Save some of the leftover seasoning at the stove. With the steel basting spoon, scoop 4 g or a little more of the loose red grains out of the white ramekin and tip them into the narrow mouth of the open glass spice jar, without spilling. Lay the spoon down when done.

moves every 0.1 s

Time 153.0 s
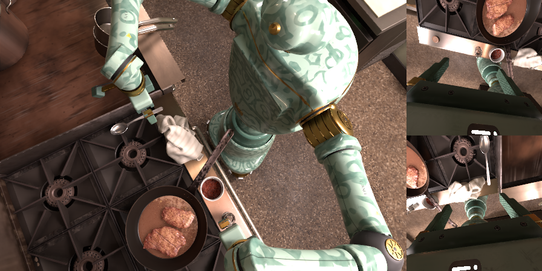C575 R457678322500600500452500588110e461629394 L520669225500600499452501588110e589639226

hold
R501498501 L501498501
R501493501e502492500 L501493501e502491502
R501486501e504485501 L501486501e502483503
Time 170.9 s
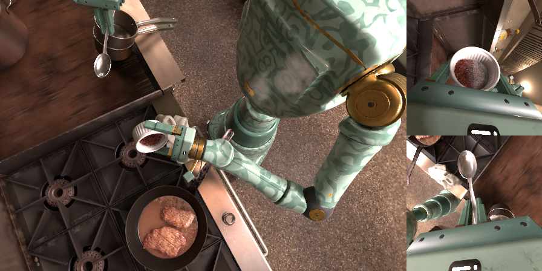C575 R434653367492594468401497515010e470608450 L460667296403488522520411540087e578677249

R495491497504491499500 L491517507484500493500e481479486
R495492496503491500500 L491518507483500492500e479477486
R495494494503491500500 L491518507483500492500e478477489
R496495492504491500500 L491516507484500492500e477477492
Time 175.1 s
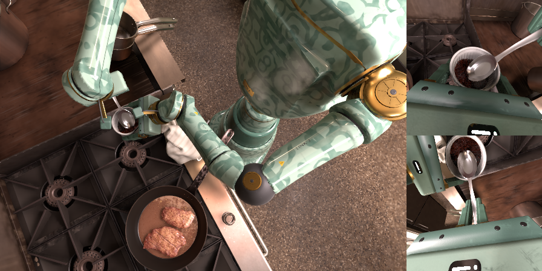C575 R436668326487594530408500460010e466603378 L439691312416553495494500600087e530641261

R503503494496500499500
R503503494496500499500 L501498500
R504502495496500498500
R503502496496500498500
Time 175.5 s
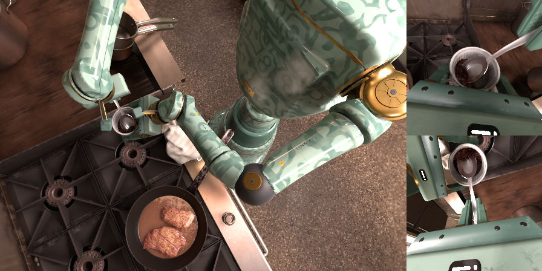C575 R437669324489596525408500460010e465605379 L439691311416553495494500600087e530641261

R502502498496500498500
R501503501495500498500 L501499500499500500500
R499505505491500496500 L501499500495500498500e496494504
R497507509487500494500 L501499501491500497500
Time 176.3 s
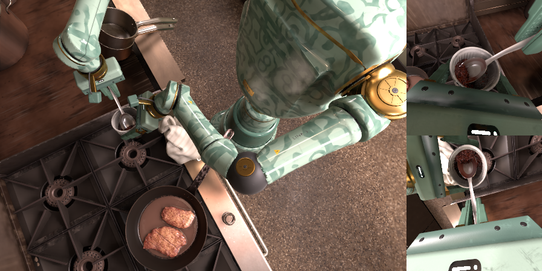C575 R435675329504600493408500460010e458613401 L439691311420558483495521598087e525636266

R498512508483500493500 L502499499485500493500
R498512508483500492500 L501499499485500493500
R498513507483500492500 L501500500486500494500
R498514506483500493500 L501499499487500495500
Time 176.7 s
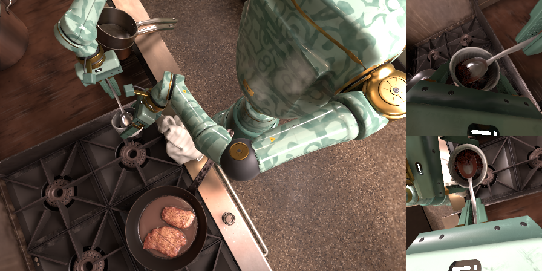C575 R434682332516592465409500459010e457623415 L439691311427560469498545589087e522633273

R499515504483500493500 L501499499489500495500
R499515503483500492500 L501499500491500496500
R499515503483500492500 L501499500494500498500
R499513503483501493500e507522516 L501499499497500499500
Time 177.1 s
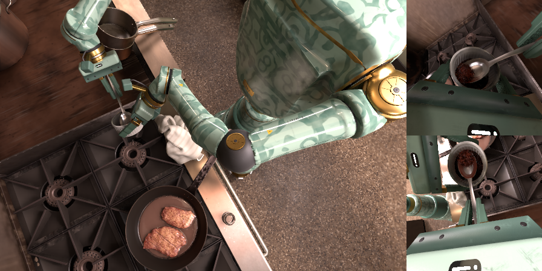C575 R433689334526578443409501459010e460634423 L439691310430560462501555584087e520633278

R499510503484501494500e506518512 L501499500500500500500
R499508503487500495500 L501499501504500502500
R499503503491500496500 L501499501508500504500e503498491
R500498503494500497500 L501499500511500505500
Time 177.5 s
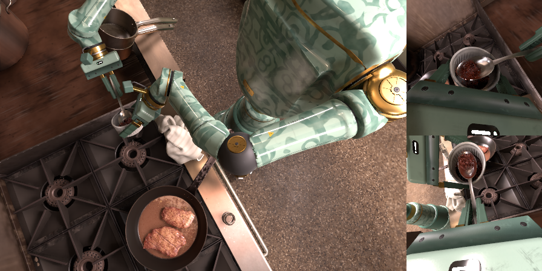C575 R432691335531565431408500460010e462641427 L439691311428560466499548588087e521632276

R500493503 L501499500513500506500
R500490504 L501499501515500506500
R500488503 L500498502516500507500
R500488502 L500498502516500507500
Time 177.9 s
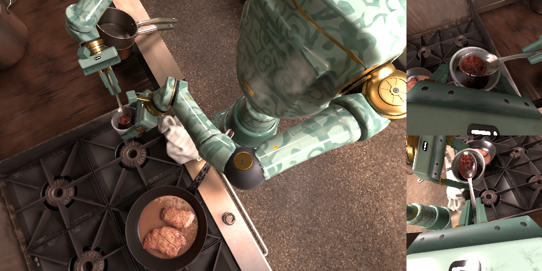C575 R432688336531564430408500460010e462640429 L439691311423560478496529595087e524635269

R500487501 L500499501516500507500e509508485
R501487499 L500498501515500507500
R503488497 L501498501514500507500
R503489497 L501499500512500506500
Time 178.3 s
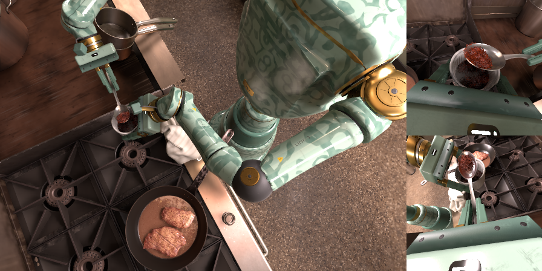C575 R432682336531564430408500460010e462638429 L439690311416554492494504600087e528639263

R502492498 L501499500507500503500
L501499501502500501500
hold
hold
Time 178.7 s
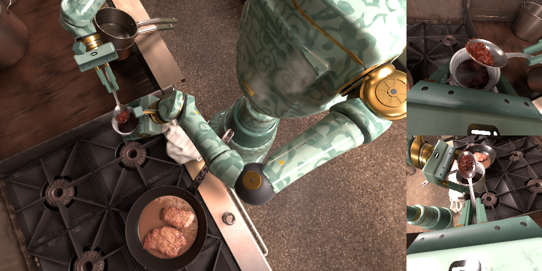C575 R432681335531564430409500460010e462638429 L439690312415553495494500600087e530640261

hold
hold
hold
R500499501499500500500 L502501495
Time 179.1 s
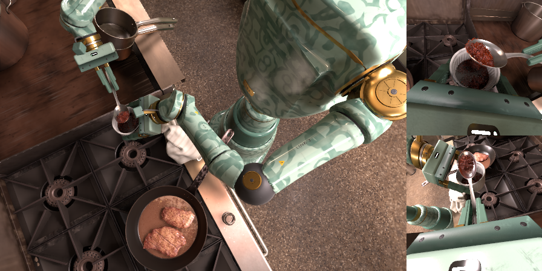C575 R432681335531564430409500460010e462638429 L439691311415553495494500600087e530640261

R499498503498500499500 L505504489e505499492
R498497505496500498500 L509509480e510501486
R497496508494500498500 L513513471e516504480
R496495510492500497500e505512507 L521516464e524506474
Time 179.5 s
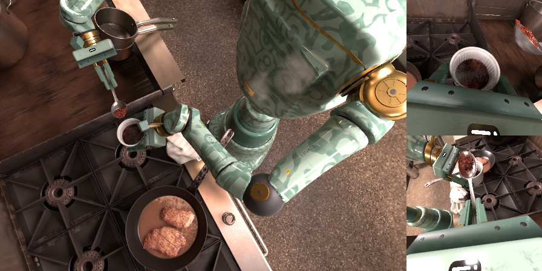C575 R431680337532559426409500460010e462639431 L442694303415553494494500600087e534641255

R495495512492500496500e506516506 L528517462e529505471
R495496511492500497500e505513505 L535514465500499500500e533505470
R496496509493501497500e504510504 L541509469e536505471
R498497506495500498500e503508502 L546505475500498500500e539503473
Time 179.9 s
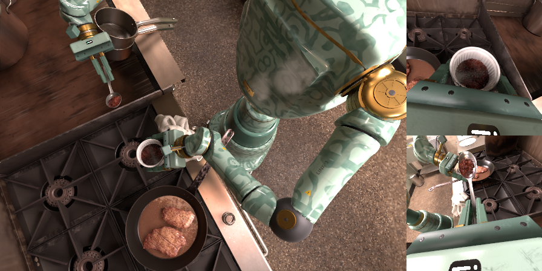C575 R429679342535548420408500460010e465644433 L459701287416553494493500600087e548643242

R500498504e502506500 L550502479e540502476
R501499501499500499500 L551500482500498500500e541500478
L551500483500498500500e543500481
R500499500 L550500483500498500500e545499483
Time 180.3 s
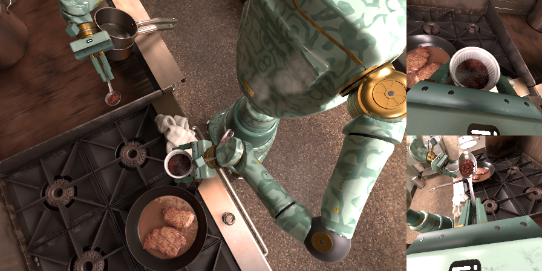C575 R429678343536547419408500460010e465646433 L481701279416553492490500600087e567643232

L550499482500498501500e547497486
L551500482500498501500e550495488
L550500482500498500500
L551501482500498500500
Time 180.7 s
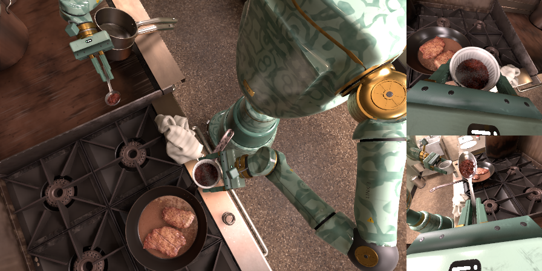C575 R429678343536547419408500460010e465646433 L503701271416553489487500599087e588641227

L550502482500498500500
L547511484
L539522486500499500500
L523536491e507509504
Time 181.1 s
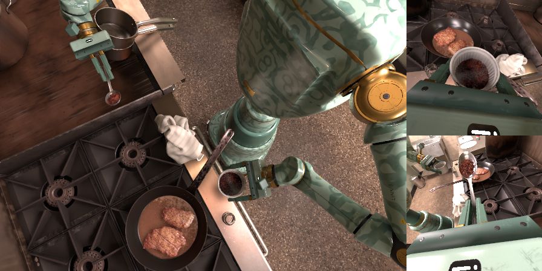C575 R429678343536547419408500460010e465646433 L520707265416553488486500599087e609638228

L507547497500499500500e482520502
L496552501
L491550502
L487543501
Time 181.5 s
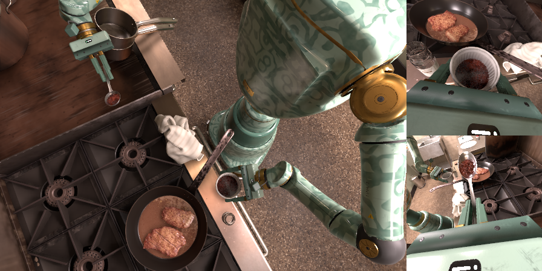C575 R428678343536547419408500460010e465646433 L519730264416553488485500599087e599650230

L483534500
L478523498e475516507
L476514497e476509505
L480509497
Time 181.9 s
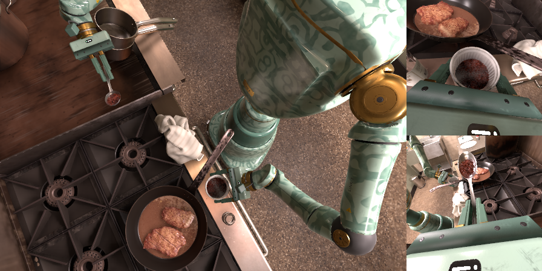C575 R429678343536547419408500460010e465646433 L509740263416553488485500599087e589657233

L486508498
L492507499
L496506500
hold
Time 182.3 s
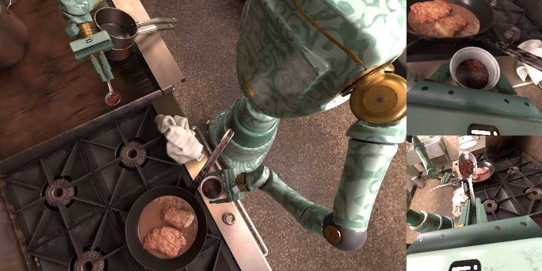C575 R429678343536547419408500460010e465646433 L506743263416553488485500599087e585660235

hold
hold
L501501500500500500523
hold
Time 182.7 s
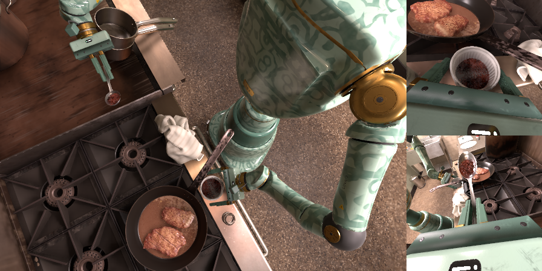C575 R429678343536547419408500460010e465646433 L506744263416553488485500599110e585660235

hold
hold
L501499500
L505498501
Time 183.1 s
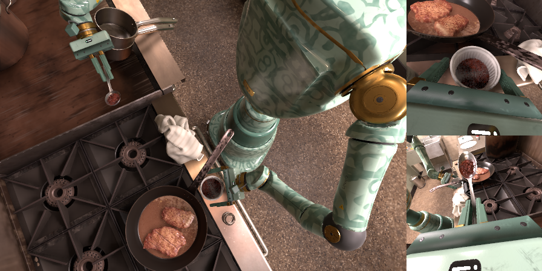C575 R429678343536547419408500460010e465646433 L506743263416553488485500599110e585660235

L511497502
L520496503
L529494504e518494496
L537492505e523492495
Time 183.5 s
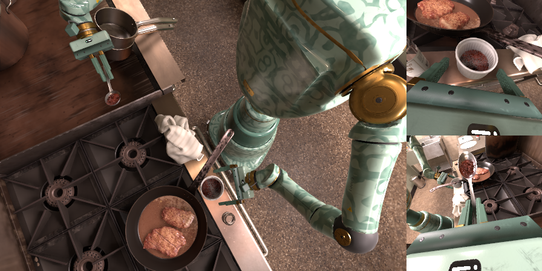C575 R429678343536547419408500460010e465646433 L516741264416553488485500599110e591659233

L542489502499498501491e528491496
L541488490499495503500
L535488478498491506487
L526489468498489508500
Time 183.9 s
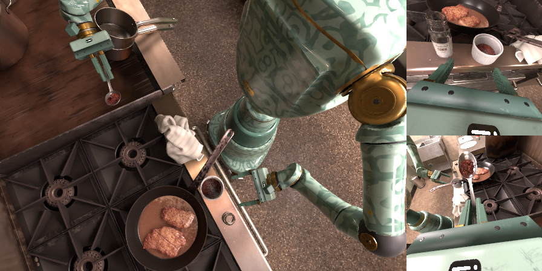C575 R429678343536547419408500460010e465646433 L532736259415548479476501597090e604654232

L519490464498488508493
L514491466497489507500
L512493473498491506497e506497500
L508495482499494505500
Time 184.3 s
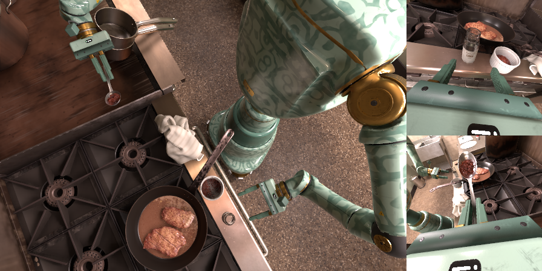C575 R429678343536547419408500460010e465646433 L538733246415539465462500593080e610652232

L505497489499496503500
hold
hold
hold
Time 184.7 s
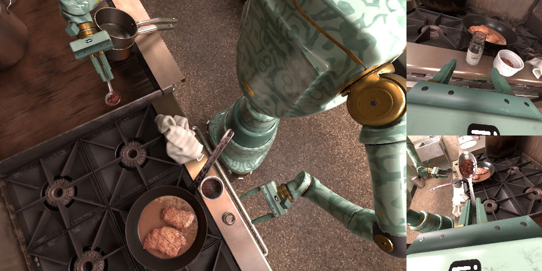C575 R429678343536547419408500460010e465646433 L539733244415537463460500592080e611652232

hold
hold
L500500500
L499500500
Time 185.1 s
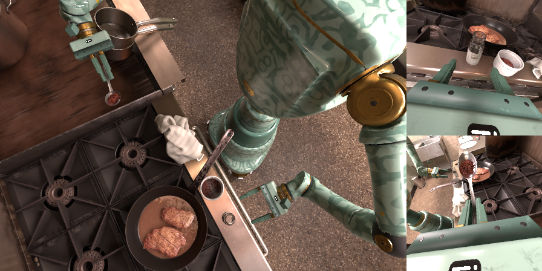C575 R429678343536547419408500460010e465646433 L539733244415537463460500592080e611652232

hold
hold
hold
L497500499
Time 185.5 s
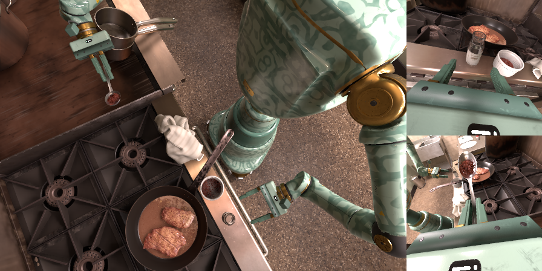C575 R429678343536547419408500460010e465646433 L539733244415537463460500592080e611652232

L493500497500500500497
L485501493
L479502490500500500497
L476502489
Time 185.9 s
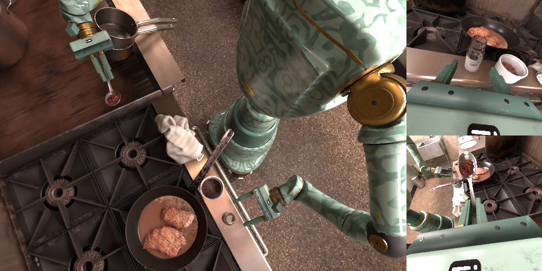C575 R429678343536547419408500460010e465646433 L531733240415537463460500592073e608653232

L475502489500500500495
L477501490
L481500492500500500497e487501499
L487500494
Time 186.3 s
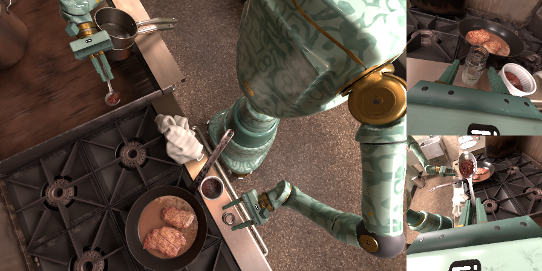C575 R429678343536547419408500460010e465646433 L522734236415537463460500592065e603654232

L491500496
L496500498
hold
hold
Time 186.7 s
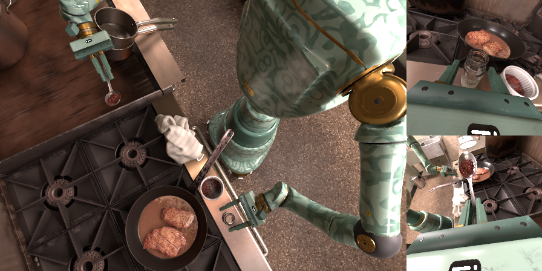C575 R429678343536547419408500460010e465646433 L520734236415537463460500592065e601654232

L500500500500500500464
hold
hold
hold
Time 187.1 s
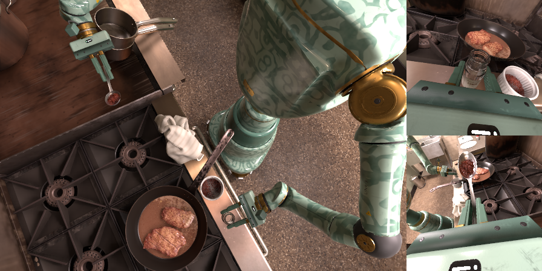C575 R429678343536547419408500460010e465646433 L520734236415537463460500592042e601654232

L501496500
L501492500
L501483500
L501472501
